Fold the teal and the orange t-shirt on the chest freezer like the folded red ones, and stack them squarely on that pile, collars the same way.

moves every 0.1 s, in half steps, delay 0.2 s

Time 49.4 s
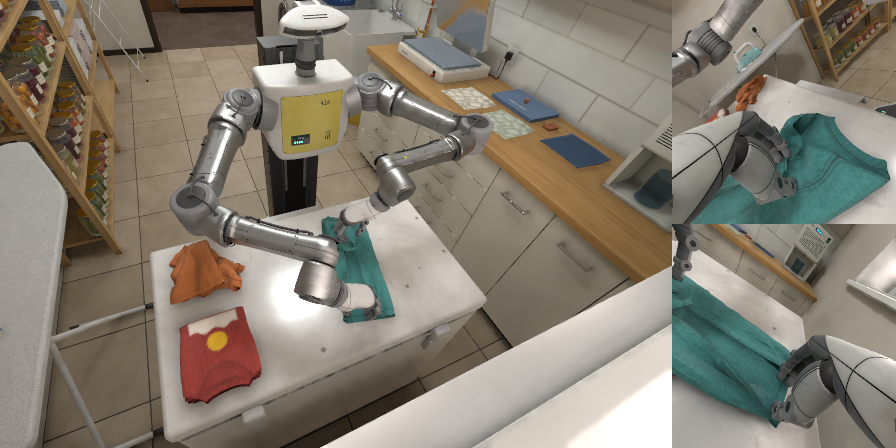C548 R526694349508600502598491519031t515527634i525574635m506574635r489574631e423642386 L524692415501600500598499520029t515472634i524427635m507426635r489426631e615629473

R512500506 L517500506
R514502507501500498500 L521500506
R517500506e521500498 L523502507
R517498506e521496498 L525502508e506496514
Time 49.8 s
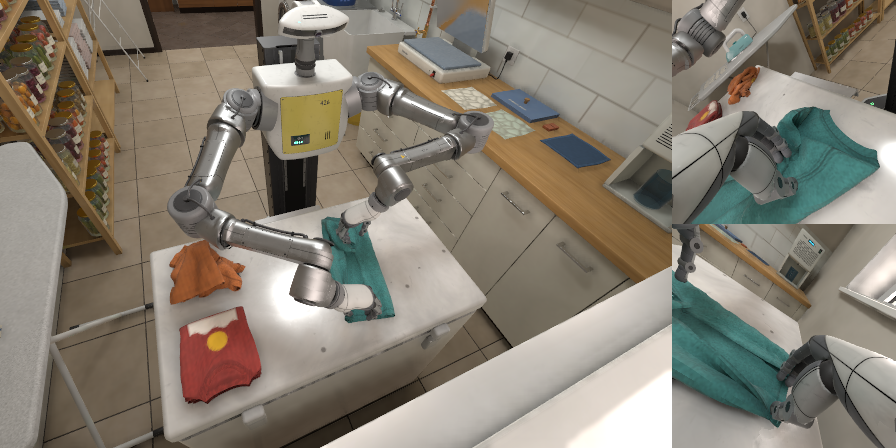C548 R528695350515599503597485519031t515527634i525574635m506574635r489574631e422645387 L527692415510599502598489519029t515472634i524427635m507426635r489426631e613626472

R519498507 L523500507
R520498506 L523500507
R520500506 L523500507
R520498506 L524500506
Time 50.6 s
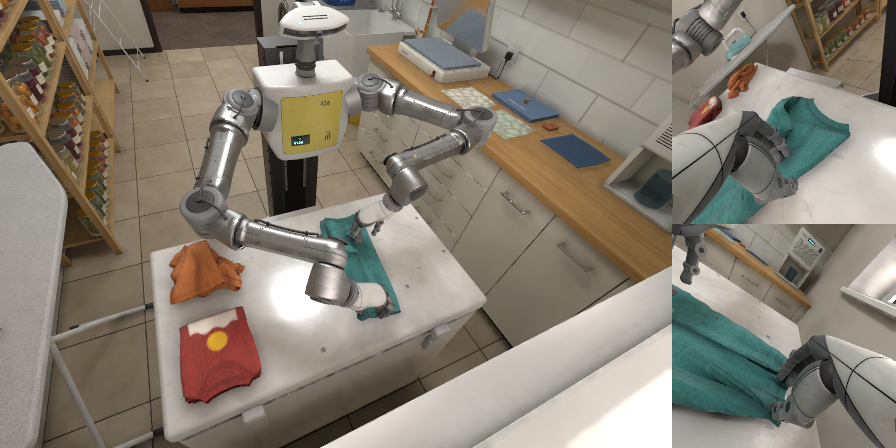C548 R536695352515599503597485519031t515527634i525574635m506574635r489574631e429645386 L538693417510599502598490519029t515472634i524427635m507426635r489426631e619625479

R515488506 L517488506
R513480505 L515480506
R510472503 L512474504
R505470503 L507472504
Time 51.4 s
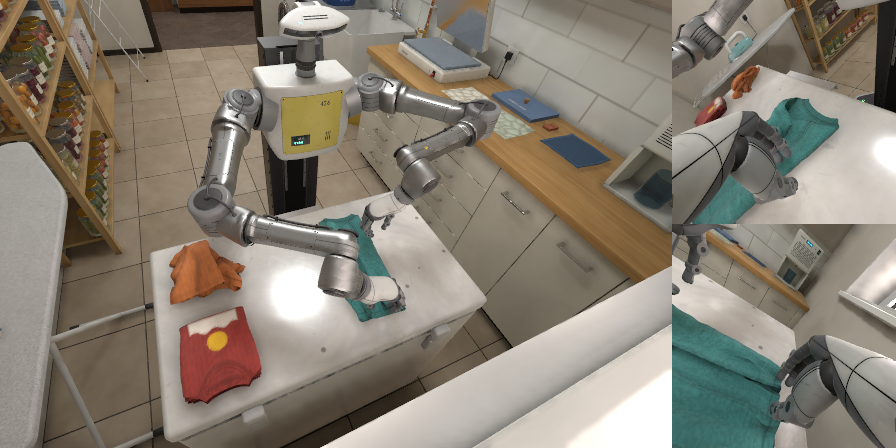C548 R542689353515599503597485519031t515527634i525574635m506574635r489574631e433642386 L545686419510599502598490519029t515472634i524427635m507426635r489426631e621621485

L499498502
hold
L496498503
R496498503500504500500 L482492504498500504500
R495498502500510500500e494494499 L467486503497500510500
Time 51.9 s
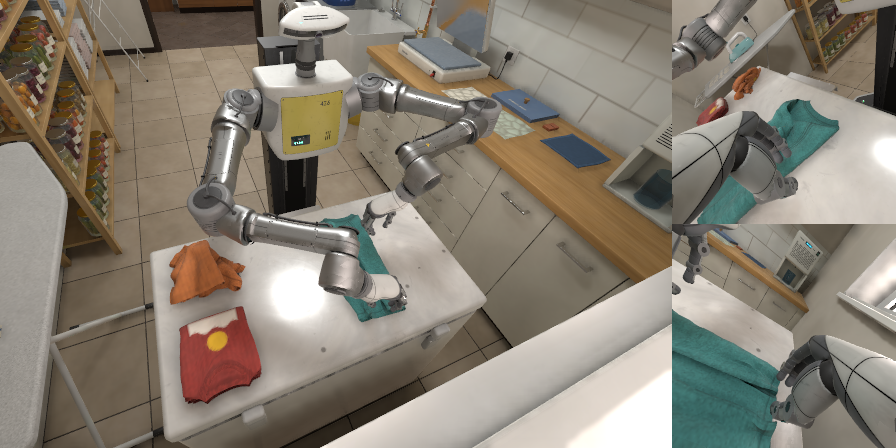C548 R542687353515599503597485519031t515527634i525574635m506574635r489574631e434641386 L545684419510599502598490519029t515472634i524427635m507426635r489426631e622620485

R493498501501514503500e491492500 L458484503498500513500
R495498502501514503500 L455486504497500514500e496504491
R493498501501514503500 L456488507496500516500
R493498501499514502500 L456490507496500516500
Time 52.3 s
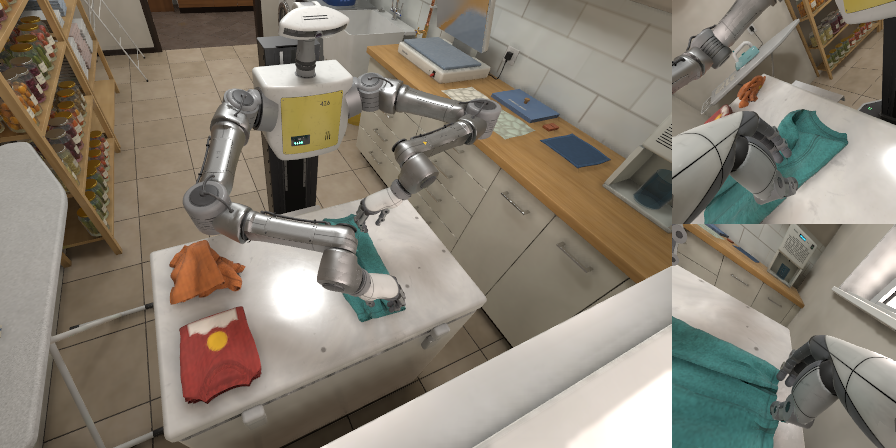C548 R542687353514599502598485513031t515527634i525574635m506574635r489574631e432639385 L539682419504600501598496519029t515472634i524427635m507426635r489426631e621621484

R493496501499516502500 L454494506496500516500
R493496501501518503500 L453498505496500516500
R493498501501518503500e494486499 L449502503497500514500
R493498501501518503500 L446506504497500514500
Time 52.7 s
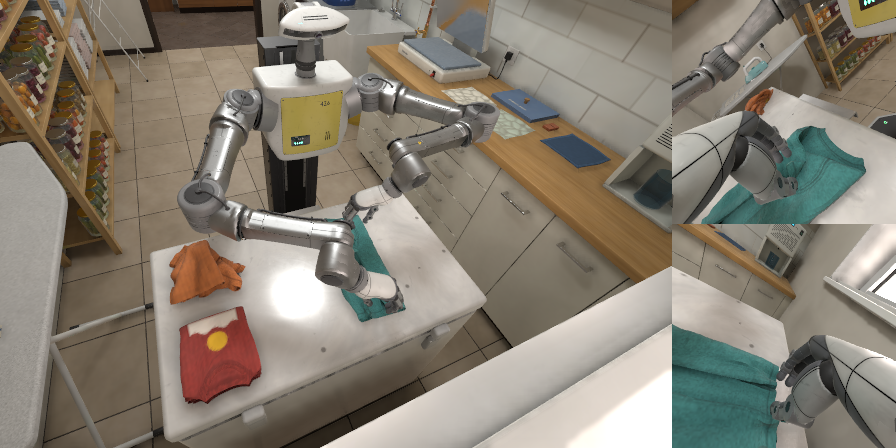C548 R540687352513599501599487499031t515527634i525574635m506574635r489574631e429638385 L527680420491600498598509519029t515472634i524427635m507426635r489426631e620623482

R491498500501520503500 L450510506497500514500
R491498500501522503500 L460512504497500514500
R493498501501522503500 L476522503497500510500
R493498501501520503500 L490530502497498505500
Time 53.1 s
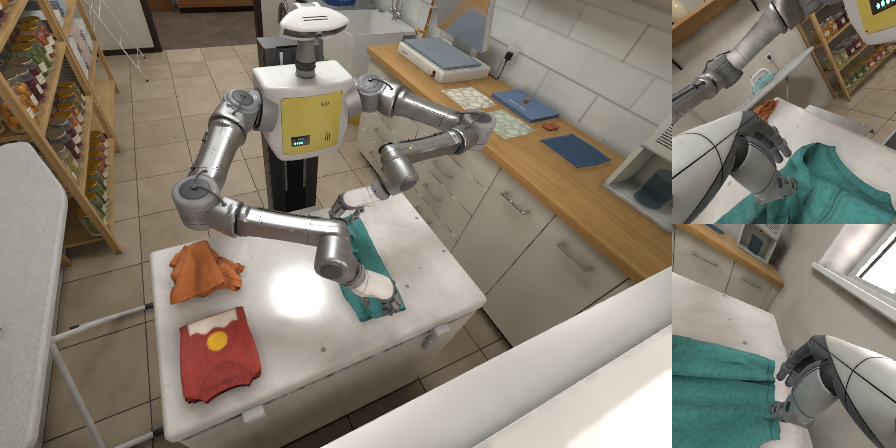C548 R538687352510599500598490484031t515527634i525574635m506574635r489574631e426635385 L516682420481598497596519519029t515472634i524427635m507426635r489426631e619629479

R491496500500520504500 L496538503498500504500e496526498
R491498500500522504500 L498540504500500500500
R492498498501522503500 L505530503502500492500
R491498500501520503500 L513520505503500486500
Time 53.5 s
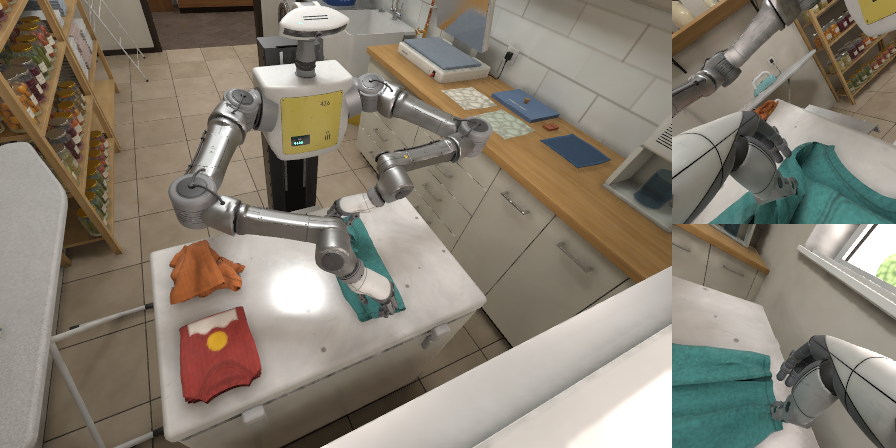C548 R537686351508600500595493469031t515527634i525574635m506574635r489574631e424634385 L514689420477597496595524519029t515472634i524427635m507426635r489426631e618635478

R491498500501520503500 L520512506503500481500
R493498501500520504500 L525508508504500479500
R493498501500520504500 L524502506503500481500
R493498501501520503500 L521496504501500485500
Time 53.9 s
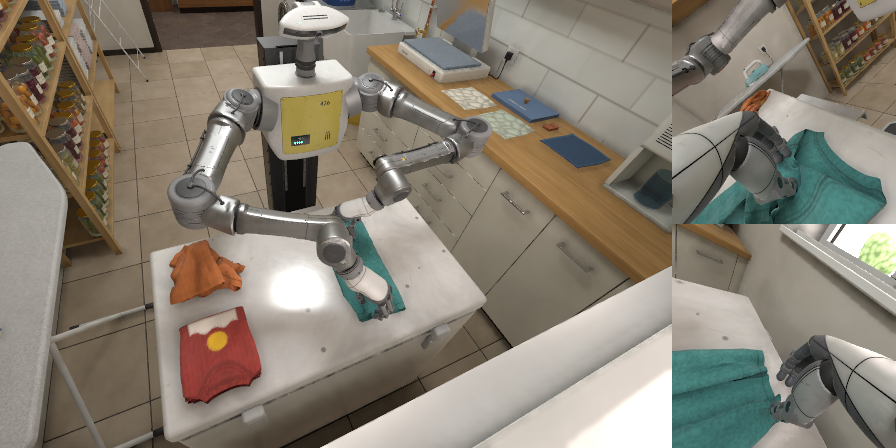C548 R535687351505600500588495454031t515527634i525574635m506574635r489574631e423635385 L518694421488599498597512519029t515472634i524427635m507426635r489426631e617634477

R493498501501520503500 L513480500500500491500
R493498501501518503500 L509464496502498496500
R493498501499516502500 L512462490501492498500
R493498501499516502500 L518468487500488500500
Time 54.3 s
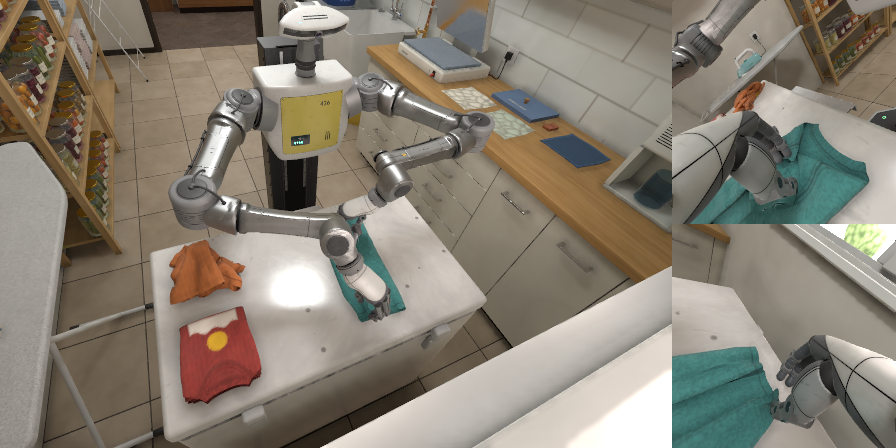C548 R534686350503600500581497442031t515527634i525574635m506574635r489574631e424635385 L522693421496600499598504519029t515472634i524427635m507426635r489426631e617629477

R494498499501514503500 L525472481500484500500
R496498500501512503500 L530474477500484500500
R496498500501512503500 L531478475500486500500e504484509
R495498502501512503500 L529482474500488500500e502484505
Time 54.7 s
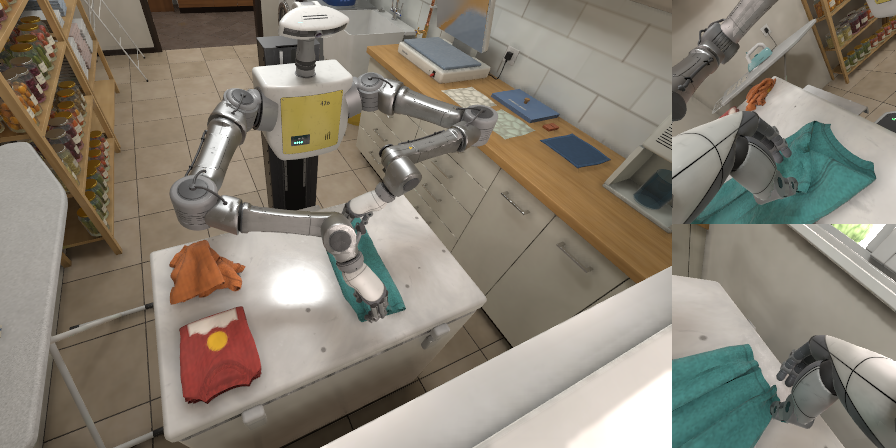C548 R532686350501600500573499432031t515527634i525574635m506574635r489574631e424635385 L527685417497600499596503529029t515472634i524427635m507426635r489426631e618625479

L517488484500492500500e501494503
R499498502
hold
L499498502
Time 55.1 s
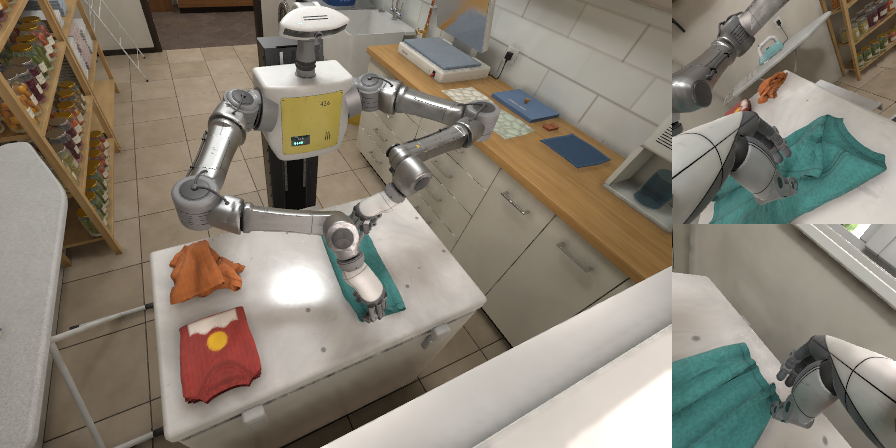C548 R531687350500600500569500427031t515527634i525574635m506574635r489574631e425636385 L532682413497600499593503536029t515472634i524427635m507426635r489426631e619622481

hold
R500498500 L500498500 B499500500
R502498496 L502500496 B497500500
R505498491 L502498492 B494500500
R505498489 L504498488 B492500500
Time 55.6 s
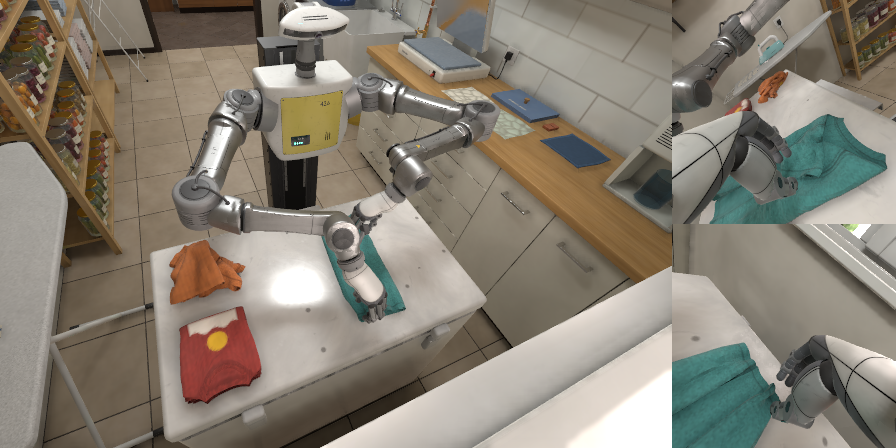C548 R531687350500600500569500427031t515527634i525574635m506574635r489574631e425635385 L532682412497600499593503536029t515472634i524427635m507426635r489426631e619621481

R506496488 L506498485498500499500 B490500500
R507496481 L509498482 B489500500
R509498478 L511498479 B487500500
R510498476e525498499 L510498476 B486500500
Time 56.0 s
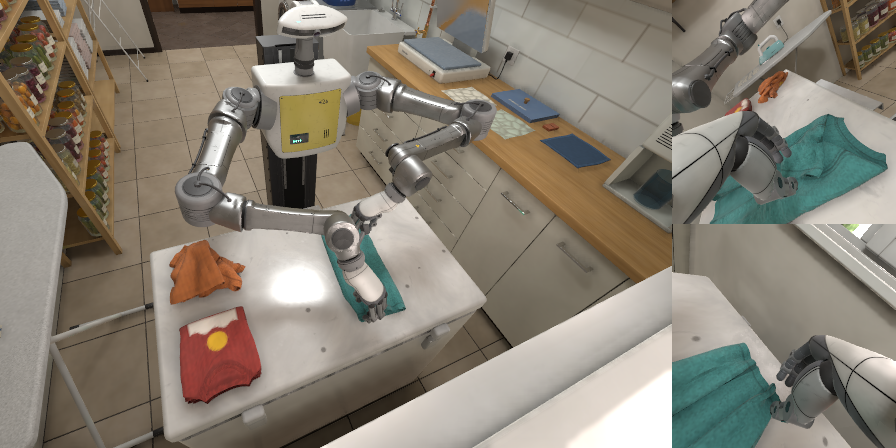C548 R531686350500600500569500427031t515527634i525574635m506574635r489574631e426636388 L532682412497600499593503536029t515472634i524427635m507426635r489426631e617622483

R511498474e527498500 L510500476 B485500500
R511498474e527498500 L511498474 B485500500
R513500475 L511500474 B485500500
R513498475 L513498475 B485500500
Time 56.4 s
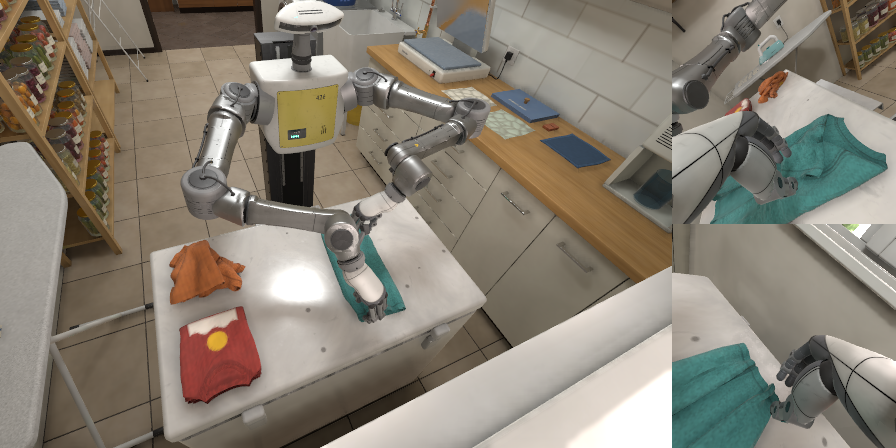C548 R531686349500600501569501427031t515527634i525574635m506574635r489574631e428635394 L532682412497600499593503536029t515472634i524427635m507426635r489426631e614622486

R510494476 L513496475 B485500500
R509496478 L509498478 B486500500
R508498480 L507498481 B488500500
R507500481 L509500482 B489500500
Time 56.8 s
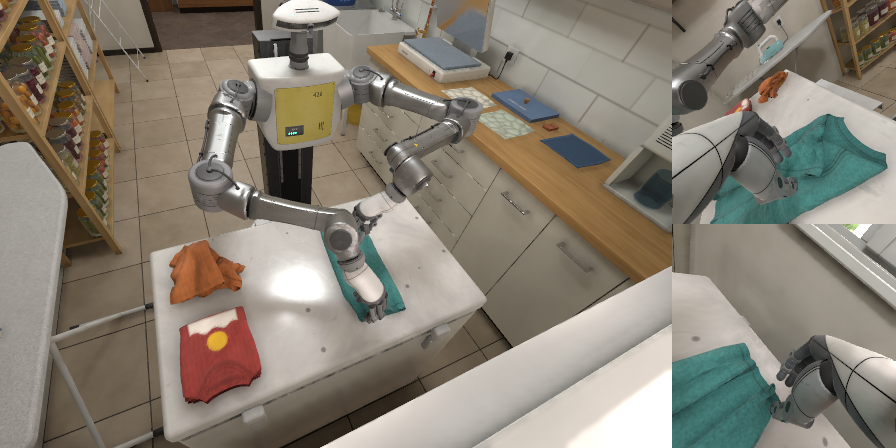C548 R532686350500600501569501428031t515527634i525574635m506574635r489574631e430634400 L532682412497600499593503536029t515472634i524427635m507426635r489426631e609624490

R507500486 L508500484 B491500500
R505498491 L504498488 B493500500
R502496492 L502498492 B495500500
R502498496 B497500500
